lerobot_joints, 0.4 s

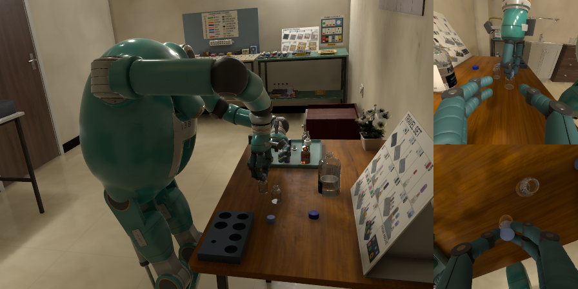R joints 101 27 -101 99 88 -64 -159, 375 18 61, -1 -2 -100, -31 -95 2, 13, tips 0 -15 144, 12 16 146, -12 14 146. L joints 18 41 -19 90 124 -68 -3, 386 130 82, 4 -99 -16, -100 -4 0, 44, tips 0 31 145, 12 -30 147, -12 -30 147. Torso joints 472. Base. Camera 627 -1092 587, -32 88 -34, 95 31 -8
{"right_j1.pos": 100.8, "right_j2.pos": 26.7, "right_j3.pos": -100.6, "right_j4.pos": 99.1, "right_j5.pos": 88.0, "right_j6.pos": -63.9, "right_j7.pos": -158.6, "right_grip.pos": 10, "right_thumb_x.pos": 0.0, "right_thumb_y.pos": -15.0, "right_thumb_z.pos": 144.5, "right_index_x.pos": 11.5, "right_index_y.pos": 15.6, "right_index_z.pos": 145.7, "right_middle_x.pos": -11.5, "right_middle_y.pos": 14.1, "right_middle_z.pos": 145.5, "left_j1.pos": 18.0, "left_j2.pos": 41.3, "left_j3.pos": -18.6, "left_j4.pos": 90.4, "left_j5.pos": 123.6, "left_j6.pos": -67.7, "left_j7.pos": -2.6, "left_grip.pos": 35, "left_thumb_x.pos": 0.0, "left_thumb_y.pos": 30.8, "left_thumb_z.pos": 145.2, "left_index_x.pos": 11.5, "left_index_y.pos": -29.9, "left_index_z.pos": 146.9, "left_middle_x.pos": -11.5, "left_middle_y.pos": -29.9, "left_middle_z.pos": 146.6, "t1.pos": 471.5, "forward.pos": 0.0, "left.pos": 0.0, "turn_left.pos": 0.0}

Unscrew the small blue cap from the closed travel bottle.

{"right_j1.pos": 102.3, "right_j2.pos": 28.1, "right_j3.pos": -99.0, "right_j4.pos": 100.7, "right_j5.pos": 89.7, "right_j6.pos": -65.3, "right_j7.pos": -159.0, "right_grip.pos": 0, "right_thumb_x.pos": 0.0, "right_thumb_y.pos": 10.2, "right_thumb_z.pos": 131.4, "right_index_x.pos": 11.5, "right_index_y.pos": -7.1, "right_index_z.pos": 135.1, "right_middle_x.pos": -11.5, "right_middle_y.pos": -5.3, "right_middle_z.pos": 136.8, "left_j1.pos": 18.0, "left_j2.pos": 41.2, "left_j3.pos": -18.7, "left_j4.pos": 90.3, "left_j5.pos": 123.6, "left_j6.pos": -67.8, "left_j7.pos": -2.6, "left_grip.pos": 35, "left_thumb_x.pos": 0.0, "left_thumb_y.pos": 31.4, "left_thumb_z.pos": 145.2, "left_index_x.pos": 11.5, "left_index_y.pos": -30.5, "left_index_z.pos": 146.9, "left_middle_x.pos": -11.5, "left_middle_y.pos": -30.5, "left_middle_z.pos": 146.6, "t1.pos": 471.7, "forward.pos": -0.2, "left.pos": 0.0, "turn_left.pos": 0.0}
